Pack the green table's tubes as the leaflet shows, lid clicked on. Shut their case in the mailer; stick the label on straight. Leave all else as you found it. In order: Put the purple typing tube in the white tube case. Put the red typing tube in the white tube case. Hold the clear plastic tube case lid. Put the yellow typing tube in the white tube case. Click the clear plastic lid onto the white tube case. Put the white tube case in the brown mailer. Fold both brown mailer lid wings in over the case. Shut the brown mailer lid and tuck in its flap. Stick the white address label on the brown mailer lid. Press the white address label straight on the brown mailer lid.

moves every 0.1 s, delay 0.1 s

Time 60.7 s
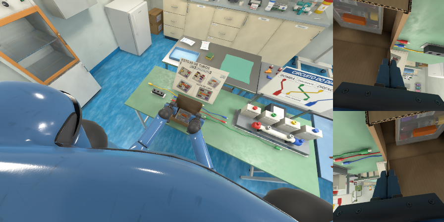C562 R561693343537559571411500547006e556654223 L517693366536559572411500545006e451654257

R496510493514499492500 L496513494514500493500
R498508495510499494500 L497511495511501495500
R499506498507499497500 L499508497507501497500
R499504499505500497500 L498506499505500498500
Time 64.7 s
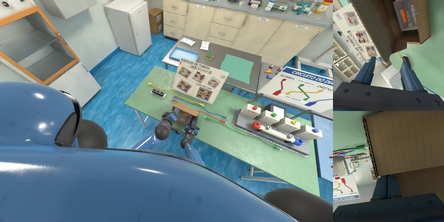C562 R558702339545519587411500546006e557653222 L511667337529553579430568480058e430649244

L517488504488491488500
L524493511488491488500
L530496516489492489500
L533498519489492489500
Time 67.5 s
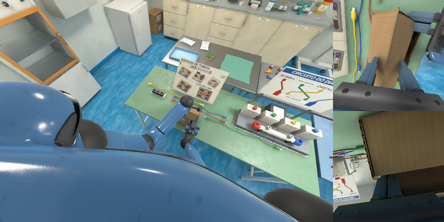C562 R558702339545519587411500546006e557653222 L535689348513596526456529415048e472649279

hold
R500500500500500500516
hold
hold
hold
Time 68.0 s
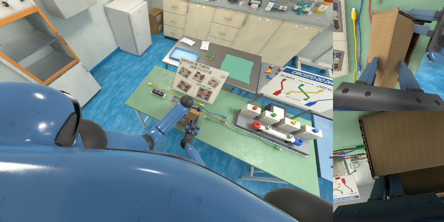C562 R558702339545519587411500546020e557653222 L535689348513596526456529415048e472650278

hold
hold
R496498491
R489495477
R491493467
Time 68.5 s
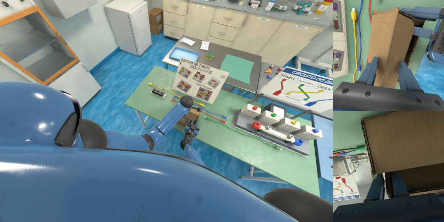C562 R558702338545519587411500546022e558653220 L535689348513596526456529415048e472650278

R504492462
R517493463498503498524 L500503499502500499500
R527495470494507496500 L499506497506500497500
R530495477491511494500 L498510496508500496500
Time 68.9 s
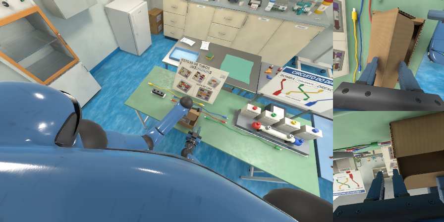C562 R560698320548521585413503548022e565651208 L535690348515595528457532416048e471650278

R528495480490513493500 L497511495509500495500
R525496481489513493500 L497512495510500494500
R525496481488513493500 L498512496510500495500
R525496480488513494500 L498512497509500495503
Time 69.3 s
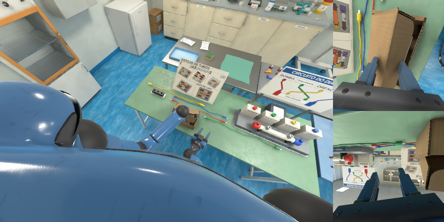C562 R573696311565528571424521562046e567650203 L534694345522588541459547421048e463652270

R525496480487512495500 L498511497509500495500
R525496480486511496500 L498511497510500495500
R525496479485511498500 L498512497510500495500
R525496479485511499500 L498510497506500497500
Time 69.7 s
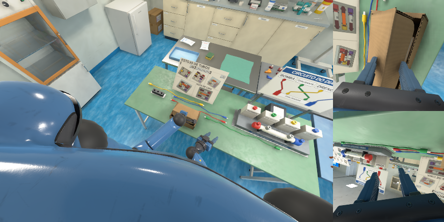C562 R584694302578536551438539568046e565649201 L533699344528580554463561429052e456654263

R525495478485510499500 L498508497501500499500
R525495478484509501500 L498506498496500502500
R526496478484508503500 L498503498490499505500
R526496477484507504500 L499501498487499507500
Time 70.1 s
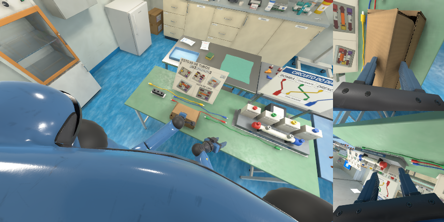C562 R595692292584546529447555564046e561649198 L533702342528580553463560429052e454654261

R526495477484507505500 L499501498487500507500
R526495476484506505500 L499501498487500507500
R526495476484505506500 L499501499487500507500
R527495475484504508500 L499501499487500507500
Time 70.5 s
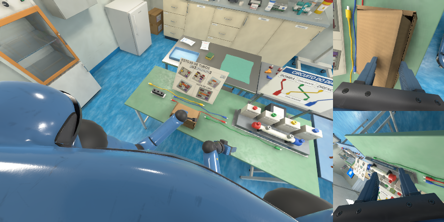C562 R607691281581558508448566554046e553648197 L532701341518591536458541419052e460653267

R528494475485503510500 L499503498486500507500
R528494475486501511500 L499504498486500507500
R529494475487500512500 L499505498487500506500
R530494474488499513500 L499508498487500506500
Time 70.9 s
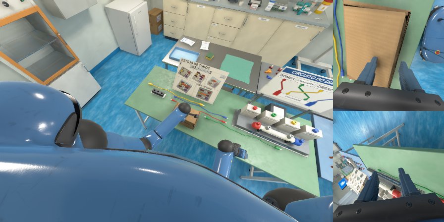C562 R620688270571570492438567540046e544649202 L532703341509598517455519413051e468651275

R531493474490496514500 L499510498487501507500
R532493474491494514500 L499510499488501506500
R533493473492493514500 L500509499490500505500
R534492473494491514500 L500507499493500504500
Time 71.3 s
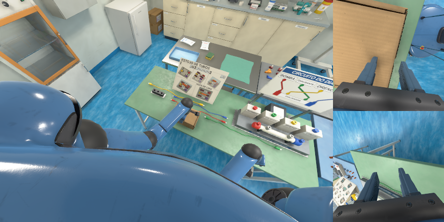C562 R632686259557581485424559528046e541652214 L531706340501600500454500411051e475648283

R534492473496489513500
R535492473498487512500
R535492473499486512500
R535491473500485510500
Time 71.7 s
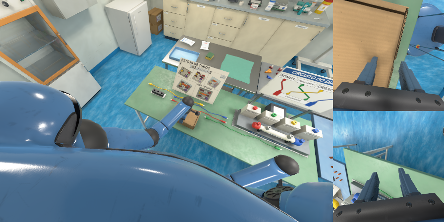C562 R649682245540591489409540508046e552654226 L531708340497600494454493411052e477646286

R535491474501484507500
R534491475502483505500
R534491476503482503500
R533492477503482500500
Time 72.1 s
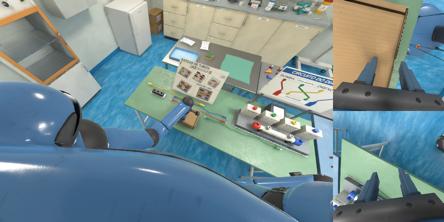C562 R663679235531595499406531488046e571652228 L531708340497600494454493411051e477646286

R532492478502483498500
R528492480502484498500
R523493484502487498500
R515496490501492498500
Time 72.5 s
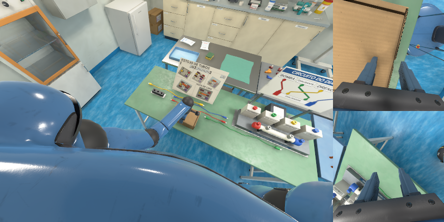C562 R677675226530595511412532465046e585649225 L531708340497600494454494411052e477646286

R506498496500496499500
R501499499500499500500
hold
hold
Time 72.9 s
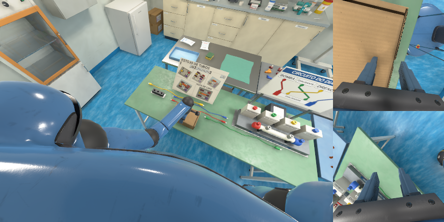C562 R681674223531594515416534458046e589647223 L531708340497600494454494411051e477646286

L502484502500501500461
L506470506501503499500
L516472516502509498500
L526483524503514497500
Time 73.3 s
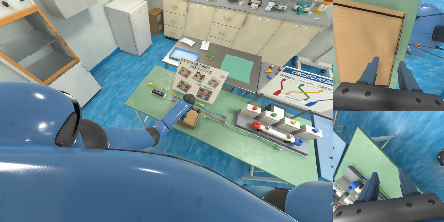C562 R681674223531594515416534458046e589647223 L533700342498600495450495413039e478646286

L531487529504516496500
L531489529505517495500
L531489529505517495500
L531489528504517495500
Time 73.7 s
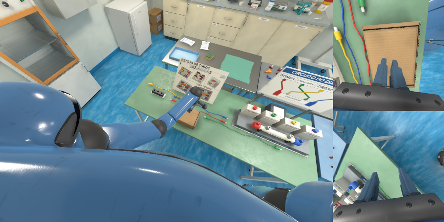C562 R681674223531594515416534458046e589647223 L547694354504600501430504429012e487639295

L531488528504517495500
L529489527505517495500
L525491523504514496500
L519493518503510497500
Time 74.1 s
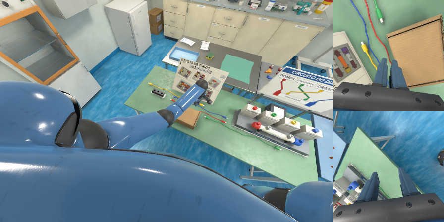C562 R681674223531594515416534458046e589647223 L559690365511599505416512447012e497628305

L511495510502506498500
hold
hold
hold
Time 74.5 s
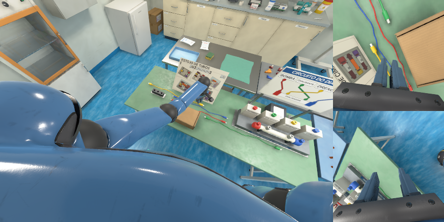C562 R681674223531594515416534458046e589647223 L564688370514599507411516457012e500622309

B500499502
B499494508
B497488517
B496481526
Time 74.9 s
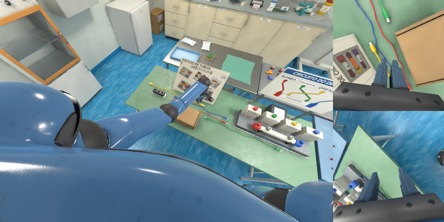C562 R682674223531594515416534458046e589647222 L565688370514599507411516456012e501622309

B495475534
B494470541
B494465547
B493461553
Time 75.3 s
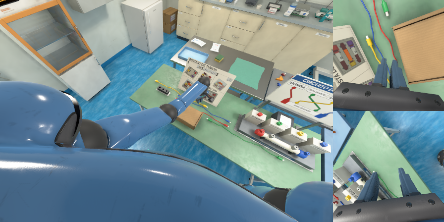C562 R681674223531594515416534458046e587647223 L564688370514599507411516456012e500622310

B493459558
B493457560
B493455561
B492455561
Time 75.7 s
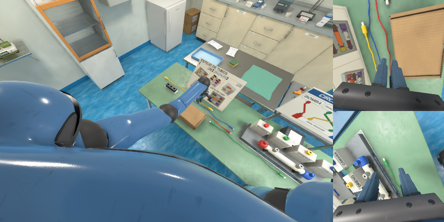C562 R681674223531594515416534458046e587647222 L564688370514599507411516456012e500622310

B493457560
B493459557
B493461554
B493465549
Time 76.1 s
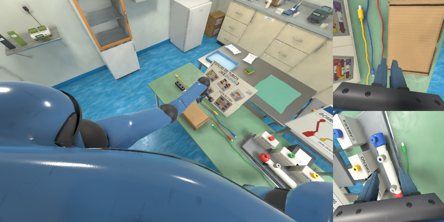C562 R681674223530594515416534458046e586647223 L564688370514599507411516456012e500622311

B495470542
B495475535
B496480528
B497486519
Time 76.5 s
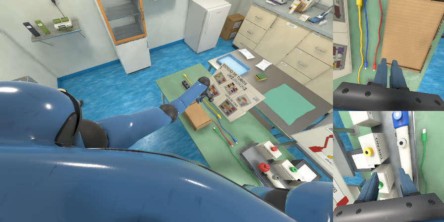C562 R681674223530594515416534458046e587647223 L564688370514599507411516456012e500622310

B499493510
hold
hold
hold
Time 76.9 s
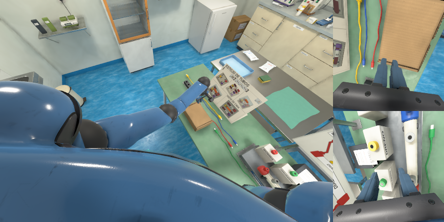C562 R681674223530594515416534458046e588647223 L564688370514599507411516456012e500622309

hold
hold
hold
R513507506
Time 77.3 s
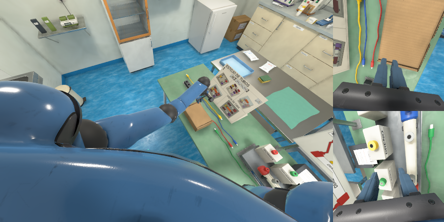C562 R681674223531594515416534458046e589647223 L564688370514599507411516456012e500622309

R527514514
R535518518
R538520519
R535517517
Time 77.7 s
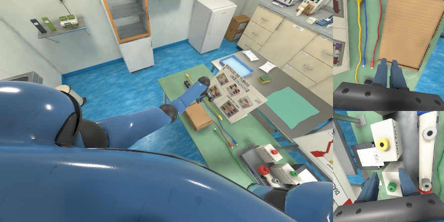C562 R693681229530594515416534458046e596644224 L564688370514599507411516456012e501622309

R527513513
R514506507500501499500
hold
hold
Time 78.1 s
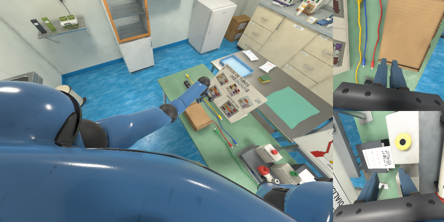C562 R702686234530594515415534459046e605638226 L564688370514599507411516456012e500622309

hold
hold
R502503500500500501500
R502505500
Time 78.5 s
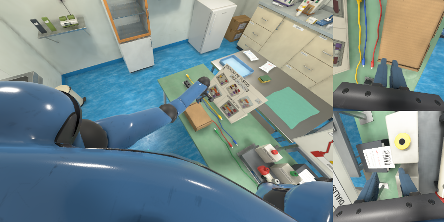C562 R703685234531594515415534459046e605639226 L564688370514599507411516456012e501622309

R502504501500500501500
R502504501499500501500
R502504501499500502500
R501505501
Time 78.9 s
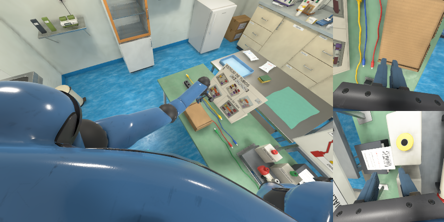C562 R704688234529595514415532459046e607637227 L564688370514599507411516456012e500622309

R501505501499499501500
R502505501499499501500
R503504501499500501500
R502504500
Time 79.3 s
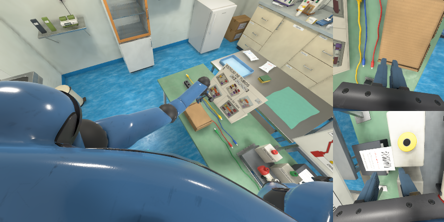C562 R705690235527595513414530458046e609636227 L564688370514599507411516456012e500622309

R501504501500500502500
R501504501
R502504501499500501500
R502505501499500501500
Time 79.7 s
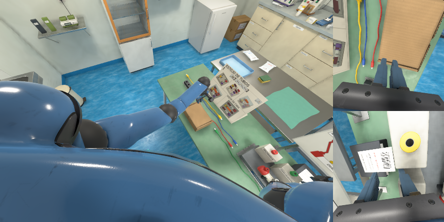C562 R705692235524596512414527458046e611634227 L564688370514599507411516456012e500622309

R502503501
R500501500500500501500
hold
hold
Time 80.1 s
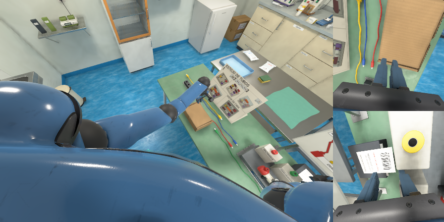C562 R706694235523597512413526457046e612633228 L564688370514599507411516456012e500622309

R502507500
R504513501
R504515502
R503516502
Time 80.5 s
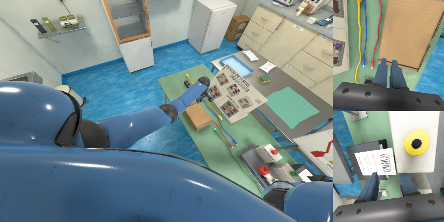C562 R707698236523597512413526457046e614632228 L564688370514599507411516456012e500622309

R504514502
R504512502
R502509501
R502507501
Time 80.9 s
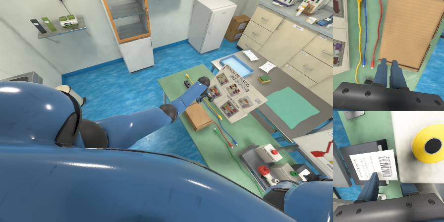C562 R709704237523597512413526457046e617629228 L564688370514599507411516456012e500622309

R502507501
R502506501
hold
hold
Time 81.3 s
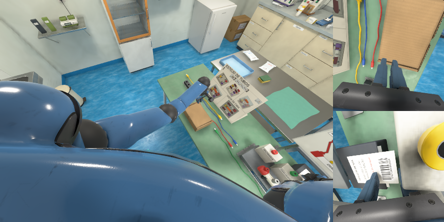C562 R709707237523597512413526457046e619627228 L564688370514599507411516456012e500622309

R499500500
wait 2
R501499501
R502498502500500499500
R502496501501500496500
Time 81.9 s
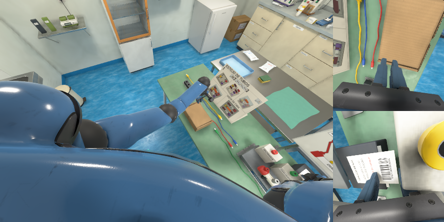C562 R710707237523597512413526457046e620626229 L564688370514599507411516456012e500622309

R501494501503500494500
R501492501504500491500
R502491501505500489500
R502491501506500488500
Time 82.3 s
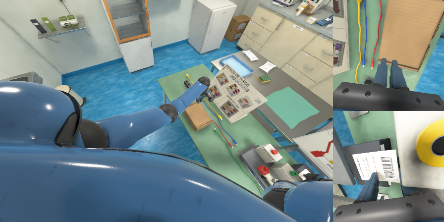C562 R710705238529595514415533458047e614632228 L564688370514599507411516456012e500622309

R501492501505500489500
R500495500503500493500
hold
hold
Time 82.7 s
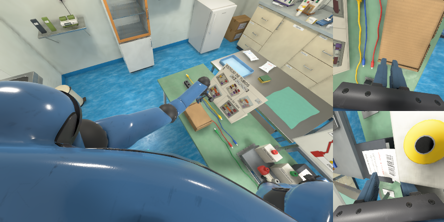C562 R711701238545587521422550461046e605639226 L564688370514599507411516456012e500622309

hold
R500500499501500500460
R500500499501500500460 L500500500500500500488
R500500499500500500460
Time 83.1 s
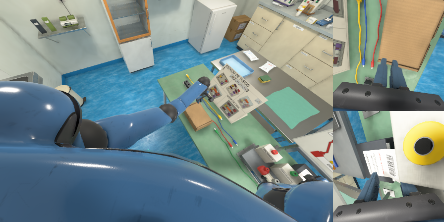C562 R711701238545586522422550462046e605639226 L564688370514599507411516456012e500622309

hold
R501499500500499500460
hold
R501501500500500500500
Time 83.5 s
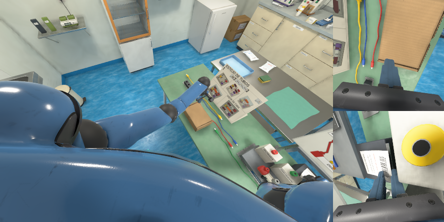C562 R711701238545587522422550462010e606638226 L564688370514599507411516456000e501622309

R500500500
hold
hold
hold
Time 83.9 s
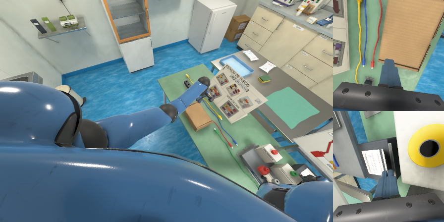C562 R711701238545586523423551462001e605638226 L564688370514599507411516456000e500622309

hold
R493496497500500500500
R489488496
R488481496501500498500
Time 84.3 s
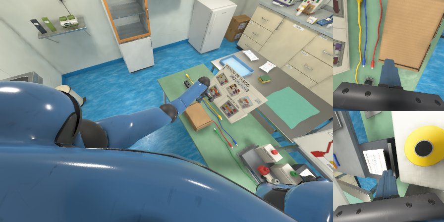C562 R710700238546586523423552462000e604639226 L564688370514599507411516456000e500622309

R491476496502500495500
R491472496504500493500
R492466496505500491500
R491462495505500489500
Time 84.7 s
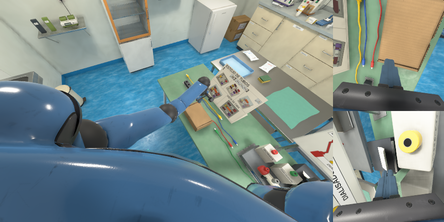C562 R706688236554580527428560464000e596644225 L564688370514599507411516456000e501622309

R487459494506500488500
R482456494508500486500
R478456499508500485500
R479469519506500488500
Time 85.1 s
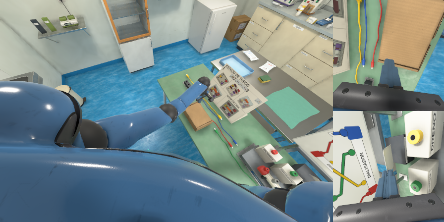C562 R699669233568565534441576471000e584649223 L564688370514599507411516456000e500622309

R482486539504500492500
R483496549502500495500
R483500550502500496500
R480501548502500497500 L500500500
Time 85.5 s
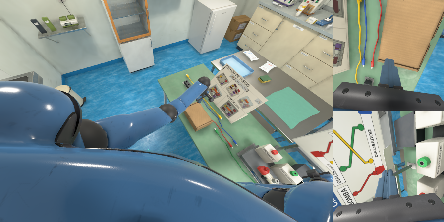C562 R691663250575555536450583475000e571652227 L564688370514599507411516456000e501622309

R475502546502500497500
R471502543502500497500
R468503541501500498500
R466504540501500498500
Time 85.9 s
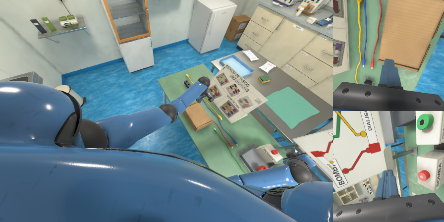C562 R679664270577551537454586478000e560653228 L564688370514599507411516456000e500622309

R465505539501500498500
R465505538501500498500
R465505537501500498500
R464505537502500498500
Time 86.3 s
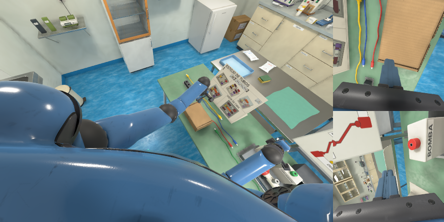C562 R663666288579548537456588479000e551654225 L564688370514599507411516456000e500622309

R463506536
R462506534501500499500
R461507533501500499500
R460508532501500499500
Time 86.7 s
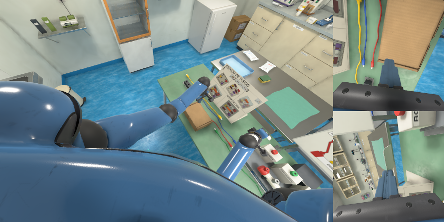C562 R648668302581546537458589481000e549653220 L564688370514599507411516456000e500622309

R459509530
R458509528501499499500
R457510527
R456511526500500500500
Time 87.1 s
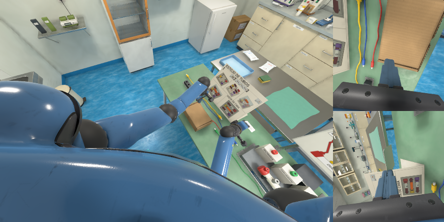C562 R627673317582543538461590482000e552653219 L564688370514599507411516456000e500622309

R455511525500500500500
R455510525500500499500
R456511525
R456511525500500500500
